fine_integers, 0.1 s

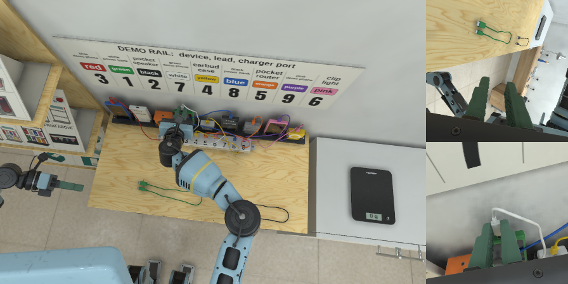R 741 -83 192, 91 0 -42, 0 -100 0, 11. L 417 227 175, -1 -86 -51, 0 -51 86, 22. Base. Camera 343 -249 1123, 30 4 -95, 12 -99 0
74134,-8257,19153,-26404,-5,-16949,1131,41707,22700,17533,21011,-71,-71,2227,0,0,0

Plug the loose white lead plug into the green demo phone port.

74134,-8256,18952,-26404,-8,-16955,25,41701,22696,17523,21011,-69,-74,2227,0,-1,0
